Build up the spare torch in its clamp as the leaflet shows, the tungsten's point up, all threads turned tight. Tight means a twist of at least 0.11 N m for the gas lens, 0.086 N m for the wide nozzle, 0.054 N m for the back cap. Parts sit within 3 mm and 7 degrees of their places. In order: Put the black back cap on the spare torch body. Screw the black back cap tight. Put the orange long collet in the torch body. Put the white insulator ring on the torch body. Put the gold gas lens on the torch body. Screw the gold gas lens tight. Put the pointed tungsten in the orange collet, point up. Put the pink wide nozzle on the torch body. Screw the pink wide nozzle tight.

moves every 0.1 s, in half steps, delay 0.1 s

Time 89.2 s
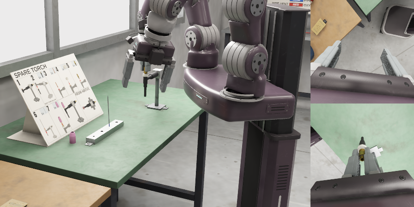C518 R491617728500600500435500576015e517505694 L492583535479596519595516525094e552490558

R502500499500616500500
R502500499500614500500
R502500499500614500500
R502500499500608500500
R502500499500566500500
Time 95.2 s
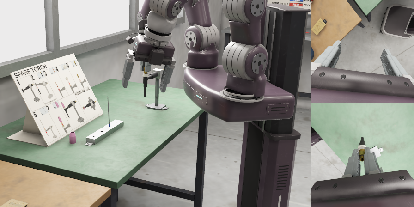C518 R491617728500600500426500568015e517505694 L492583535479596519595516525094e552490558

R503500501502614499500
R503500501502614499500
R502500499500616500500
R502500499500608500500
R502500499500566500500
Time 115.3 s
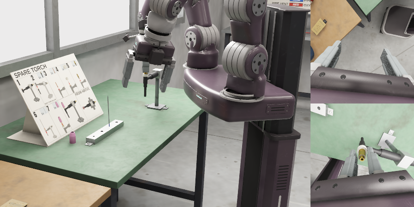C518 R491618728499600500496500600024e517505694 L492583535479596519595516525094e553490558

R502498499500574500500
R502498499500580500500
R502498499500576500494
R502498499500548500500
hold
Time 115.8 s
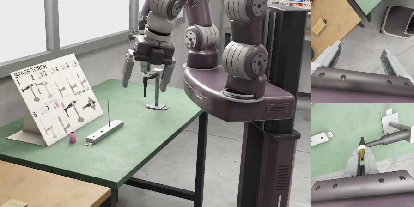C518 R491618728499600500558500581015e517505694 L492583535479596519595516525094e553490558

hold
hold
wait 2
R502498499500500500514
hold
hold
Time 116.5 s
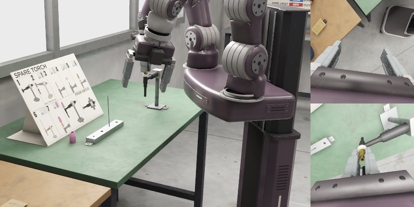C518 R491618728499600500564500577029e517505694 L492583535479596519595516525094e553490558

hold
R502492499
R502480499
R502468499
R502462499
R498466494500490500500
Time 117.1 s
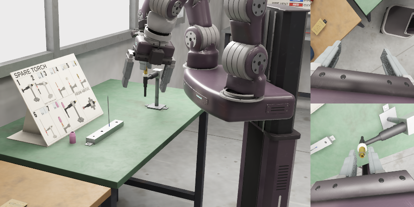C518 R491614728499600501564500577029e518503692 L492583535479596519595516525094e553490558

R493472486501474502500
R484478477504452502500
R478484464506430501500
R474490455507416503500
R470494453507408503500
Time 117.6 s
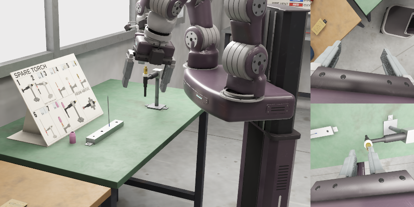C518 R488607723498600503533498594029e520499685 L492583535479596519595516525094e553490558

R471498452506404501500
R471502452507402503500
R469506451508404502500
R469508451508404502500
R470512453508404502500
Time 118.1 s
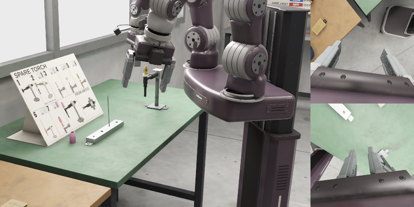C518 R479607710492599507445490583029e519498678 L492583535479596519595516525094e553490558

R470514453511404502500
R469516451513404501500
R469518451513404501500
R469522451513404501500
R469524451513404501500e470510489
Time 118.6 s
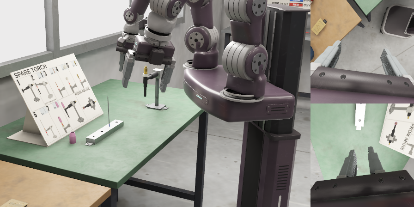C518 R470612697485599509401485504029e515499673 L492583535479596519595516525094e553490558

R467526450516404501500e466512490
R467530450516406501500e464516486
R469534451516406501500e462522487
R469538451517408503500e458526485
R470538457515420504500e456528486
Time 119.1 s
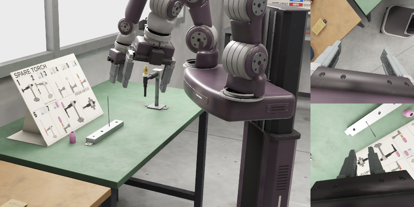C518 R461620683478597507437492422029e505503670 L492584535479596519595516525094e552490558

R476538465512438504500e459528490
R481540476507462503500e453528496 Le500502500
R486544490504484502500e454534500
R491536497e466526504
R497516499e485512503
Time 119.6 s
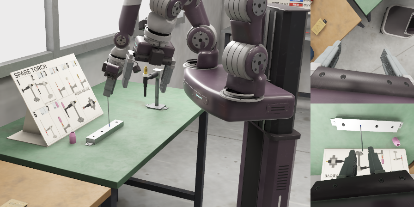C518 R454631676474596505482500402029e494511668 L492584535479596519595516525094e553490558

Re498502501
hold
hold
R500498500500500500471
hold
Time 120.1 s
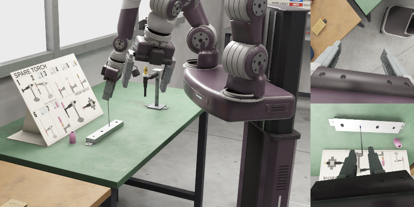C518 R453633676473596505482500402029e492513668 L492583535479596519595516525094e553490558

R503498501
hold
hold
hold
R502492499
R500480500
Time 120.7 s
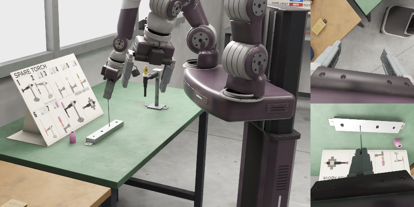C518 R453633676473596505482500402002e492513668 L492584535479596519595516525094e553490558

R500470500
R501466502
R505456507500502500500
R511440516500506500500
R523424530500510500500
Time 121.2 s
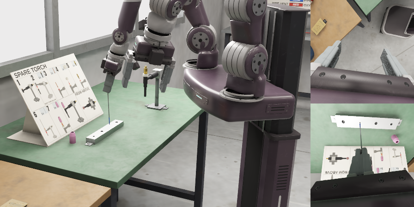C518 R453625676473596505482500402002e497507668 L491584535479596519595516525094e553490558

R532408543500516500500
R536400553500520500500
R540402558502522499500
R542404561502524499500
R544408567503526501500
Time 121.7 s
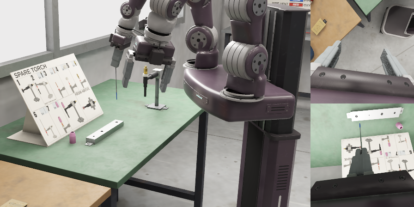C518 R461601688473596509467499406002e520494667 L492583535479596519595516525094e552490558

R547412572503528501500
R551416574502530499500
R555424579502534499500
R558434584503536501500
R560448587503536501500
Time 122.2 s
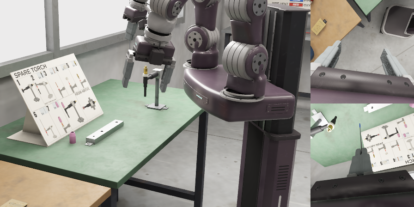C518 R475577707475595516443499418002e539489662 L492583535479596519595516525094e552490558

R560464587503536501500
R552486576502532499500
R540506558503524498500
R524518535503514498500
R511520512502506499500
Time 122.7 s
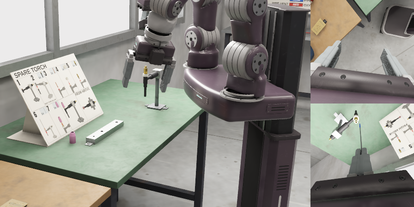C518 R489570727480595524422499438002e540489663 L492583535479596519595516525094e553490558

R504514502
hold
hold
hold
R500506500501500502500
R499514498
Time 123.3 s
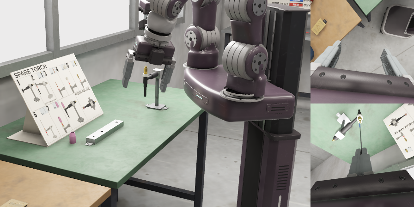C518 R491573729481595525420500440002e539489665 L492583535479596519595516525094e553490558

R499516498
R500516500
R502516499
R502514499
hold
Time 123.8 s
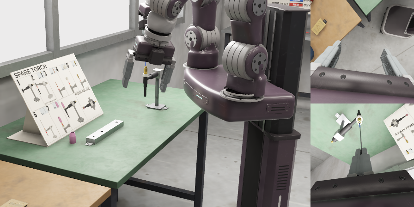C518 R490578729481595525420500440002e538490666 L492583535479596519595516525094e553490558

hold
hold
R502520499
R500542500
R500554500
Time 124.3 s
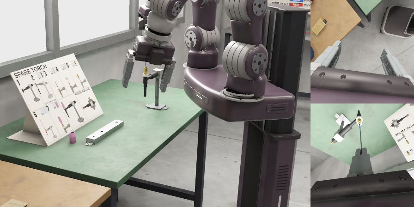C518 R490580729481595525420500440002e537490667 L492583535479596519595516525094e553490558

R501558502
R502560499
R502560499
R502560499
R502558499
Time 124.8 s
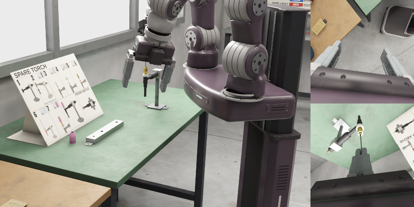C518 R490597729481595525420500440002e530493676 L492583535479596519595516525094e553490558

R502550499e473516535
R502542499e477514533
R502528499e486510522
R502512499e492508510
R502502499e498502504
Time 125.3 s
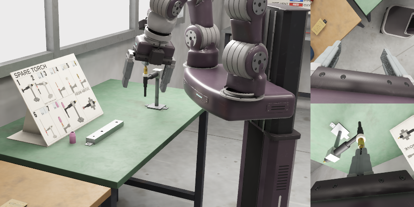C518 R490610729481595525420500440002e524497685 L492583535479596519595516525094e552490558

Re499502503
hold
R500500500
hold
R500500500500500500540
R500500500500500500540
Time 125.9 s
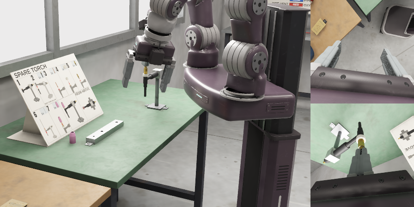C518 R490611729481595525420500440002e523497685 L492583535479596519595516525094e552490558

R500500500500500500538
hold
R503494498
R505478497
R504460492500498500500
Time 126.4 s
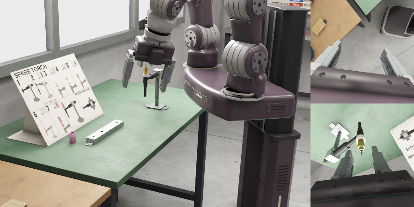C518 R490611729481595525420500440045e523497685 L492583535479596519595516525094e552490558

R498460480501486497500
R490470465503472493500
R478488447502452489500
R465502432503434486500
R458512425504422485500
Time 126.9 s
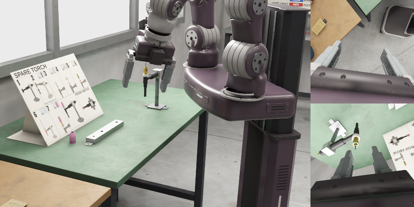C518 R488603722480595523435505424045e527493677 L492583535479596519595516525094e552490558

R454520420504418485500
R450526418503416486500
R450530420504414488500
R448534422504414488500
R446536423505416489500
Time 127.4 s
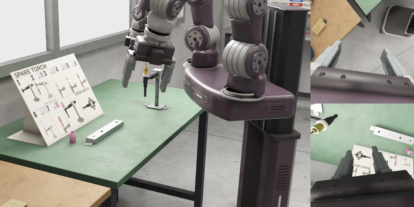C518 R475609701481597513508514401045e519495673 L492583535479596519595516525094e552490558

R446538423503416491500
R445540424503418491500
R441544426504420492500
R441546426504420492500
R440548427503420493500
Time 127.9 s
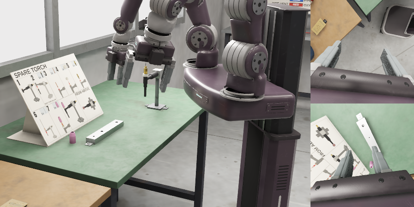C518 R459620680486599505577514437045e502503669 L492583535479596519595516525094e552490558

R438552428502422492500
R437554430503426493500
R435556431501428494500
R435560431501428494500
R434562434501432494500
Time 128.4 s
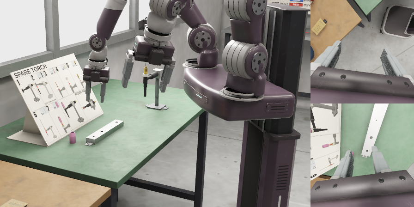C518 R441634661494600501600506505045e483519660 L491584535479596519595516525094e552490558

R436562440501438494500
R442560448501446497500
R455550460499460498500
R473538475500474500500
R488520489498488501500
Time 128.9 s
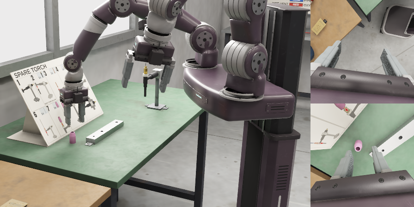C518 R425651646500600501583500556045e470540650 L491584535479596519595516525094e553490558

hold
hold
hold
hold
hold
hold
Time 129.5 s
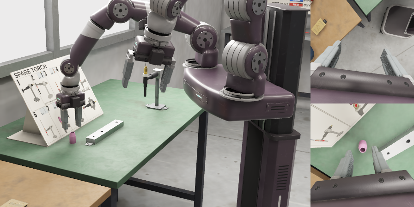C518 R423653644500600500580500560045e469543650 L492584535479596519595516525094e552490558

R501500502
hold
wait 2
R504514499
R504530499
R504538499
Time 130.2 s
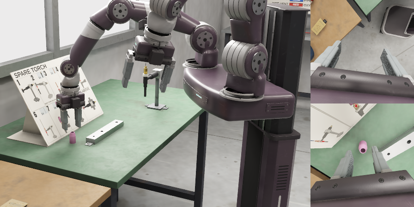C518 R423654644500600500580500560045e469545650 L492584535479596519595516525094e552490558

R503538501
R502536499
R502530499
R501516502
R501504502
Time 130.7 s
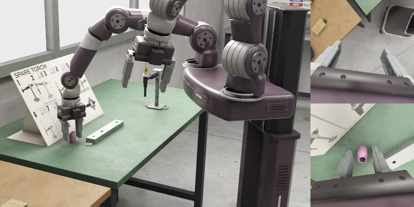C518 R424665644500600500580500560045e467553649 L492584535479596519595516525094e552490558

hold
hold
R503498501501500502473
hold
hold
hold
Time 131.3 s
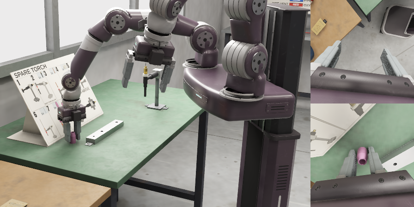C518 R424666644499600500580500560022e467554649 L492584535479596519595516525094e552490558

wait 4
R500492500
R500484500
R508470509
R520458522500498500500
R536446541
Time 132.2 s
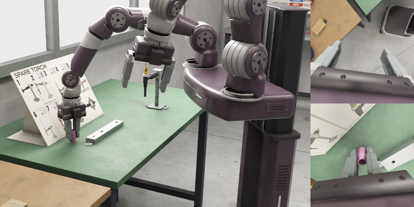C518 R424663645499600500580501560023e467550649 L491584535479596519595516525094e552490558

R548434559499498498500
R556428571499496498500
R561428574
R564428578
R565428579502502496500
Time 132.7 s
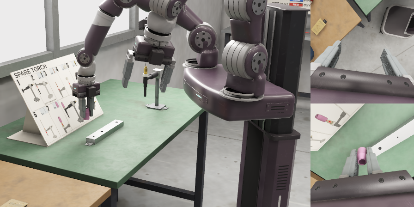C518 R437645661498600499578502562023e476529660 L492583535479596519595516525094e552490558

R566428578
R565430579502504499500
R566432581502506499500
R566432581501508497500
R566432581501508497500
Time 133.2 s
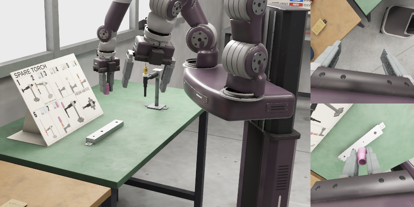C518 R454626683498600500580502560023e493511672 L492583535479596519595516525094e552490558

R569432581501510497500
R569436581501512497500
R567438583501512497500
R568440584501512497500
R571444585502514496500
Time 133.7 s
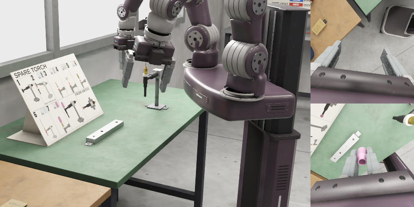C518 R472608705498600499586502551023e512499680 L492583535479596519595516525094e552490558

R567454583503514498500
R562470576502510499500
R549492561501508497500
R532516539501506497500
R516526520
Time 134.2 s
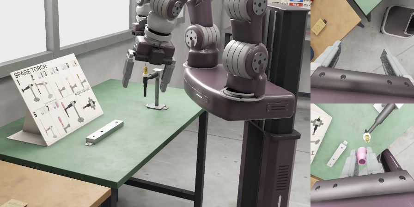C518 R489599726499600499591501542023e523497685 L492583535479596519595516525094e552490558

R506522508
R501512502
hold
hold
hold
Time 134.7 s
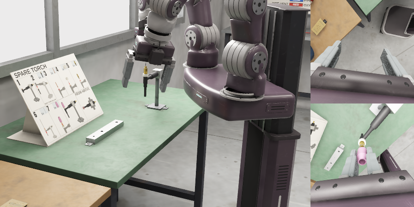C518 R491604729500600500591500541023e521499688 L492583535479596519595516525094e552490558

R502500499
R502502499
R501512497
R501524497
R501530497501500502500
R502526499
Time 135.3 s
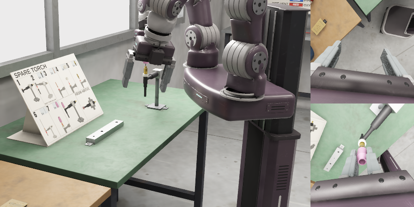C518 R491607728500600500591500541023e520500690 L492583535479596519595516525094e552490558

R502520499
R502514499
R502506499
hold
hold
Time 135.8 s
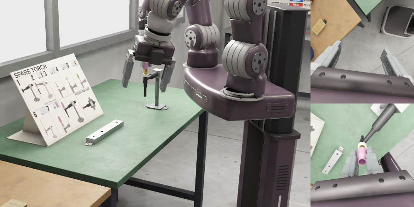C518 R491612728499600500591501541023e518502692 L492583535479596519595516525094e552490558

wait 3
R501496497
hold
R502498499
hold
hold
R502514499
R502526499
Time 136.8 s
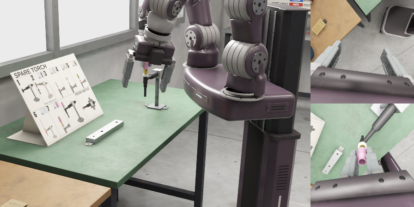C518 R491612728499600500591501541023e519502692 L492583535479596519595516525094e552490558

R500522500
R502514499
hold
R502500499
hold
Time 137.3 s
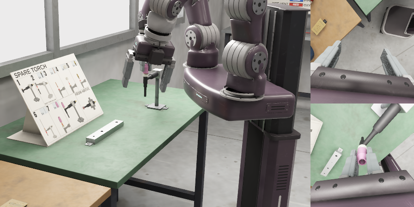C518 R491617728499600500591501541023e517504694 L492583535479596519595516525094e552490558

hold
R502500499500546500500
R502500499500592500500
R502500499500606500500
R502500499500608500500
R502500499500610500500
